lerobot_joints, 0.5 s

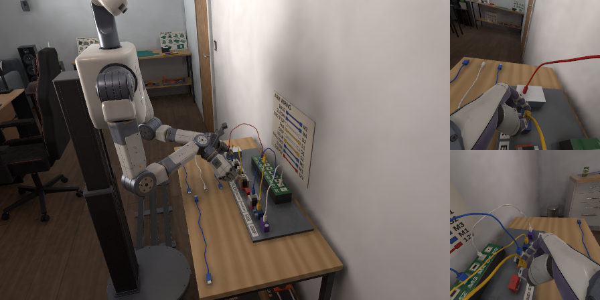R joints 0 5 -37 99 -51 -89 141, 487 -150 132, 71 1 -71, 1 -100 0, 4, tips 14 33 124, 16 60 125, 7 45 63, -11 43 56, -22 42 51. L joints 7 1 -32 83 -45 -86 156, 524 165 78, 71 5 -70, 21 -97 15, 0, tips 4 -36 122, 21 -56 125, 6 -45 63, -10 -43 56, -22 -42 51. Torso joints 886. Base. Camera 214 -1188 850, 18 86 -48, 97 -22 -4
{"right_j1.pos": -0.4, "right_j2.pos": 4.9, "right_j3.pos": -37.2, "right_j4.pos": 99.4, "right_j5.pos": -51.4, "right_j6.pos": -88.6, "right_j7.pos": 140.5, "right_grip.pos": 4, "right_thumb_x.pos": 14.4, "right_thumb_y.pos": 33.1, "right_thumb_z.pos": 124.2, "right_index_x.pos": 15.7, "right_index_y.pos": 60.1, "right_index_z.pos": 124.8, "right_middle_x.pos": 6.8, "right_middle_y.pos": 44.7, "right_middle_z.pos": 62.8, "right_ring_x.pos": -10.5, "right_ring_y.pos": 42.9, "right_ring_z.pos": 56.1, "right_little_x.pos": -21.9, "right_little_y.pos": 41.8, "right_little_z.pos": 50.8, "left_j1.pos": 6.7, "left_j2.pos": 0.9, "left_j3.pos": -32.4, "left_j4.pos": 82.9, "left_j5.pos": -45.2, "left_j6.pos": -86.2, "left_j7.pos": 155.9, "left_grip.pos": 0, "left_thumb_x.pos": 4.4, "left_thumb_y.pos": -35.5, "left_thumb_z.pos": 122.3, "left_index_x.pos": 20.6, "left_index_y.pos": -55.9, "left_index_z.pos": 124.6, "left_middle_x.pos": 6.5, "left_middle_y.pos": -44.8, "left_middle_z.pos": 62.6, "left_ring_x.pos": -10.4, "left_ring_y.pos": -43.4, "left_ring_z.pos": 55.5, "left_little_x.pos": -22.0, "left_little_y.pos": -41.6, "left_little_z.pos": 50.7, "t1.pos": 885.7, "forward.pos": 0.0, "left.pos": 0.0, "turn_left.pos": 0.0}

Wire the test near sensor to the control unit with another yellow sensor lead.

{"right_j1.pos": -0.4, "right_j2.pos": 4.9, "right_j3.pos": -37.2, "right_j4.pos": 99.3, "right_j5.pos": -51.4, "right_j6.pos": -88.6, "right_j7.pos": 140.5, "right_grip.pos": 0, "right_thumb_x.pos": 15.9, "right_thumb_y.pos": 44.3, "right_thumb_z.pos": 121.0, "right_index_x.pos": 17.6, "right_index_y.pos": 50.1, "right_index_z.pos": 121.9, "right_middle_x.pos": 6.8, "right_middle_y.pos": 44.8, "right_middle_z.pos": 62.7, "right_ring_x.pos": -10.3, "right_ring_y.pos": 42.8, "right_ring_z.pos": 55.9, "right_little_x.pos": -21.1, "right_little_y.pos": 41.0, "right_little_z.pos": 51.3, "left_j1.pos": 6.6, "left_j2.pos": 0.9, "left_j3.pos": -32.2, "left_j4.pos": 84.6, "left_j5.pos": -45.2, "left_j6.pos": -87.3, "left_j7.pos": 154.6, "left_grip.pos": 0, "left_thumb_x.pos": 14.0, "left_thumb_y.pos": -42.8, "left_thumb_z.pos": 121.0, "left_index_x.pos": 17.8, "left_index_y.pos": -48.6, "left_index_z.pos": 121.5, "left_middle_x.pos": 6.4, "left_middle_y.pos": -44.5, "left_middle_z.pos": 63.3, "left_ring_x.pos": -10.6, "left_ring_y.pos": -43.1, "left_ring_z.pos": 55.5, "left_little_x.pos": -21.5, "left_little_y.pos": -41.3, "left_little_z.pos": 51.0, "t1.pos": 885.8, "forward.pos": 0.0, "left.pos": -0.1, "turn_left.pos": 0.0}
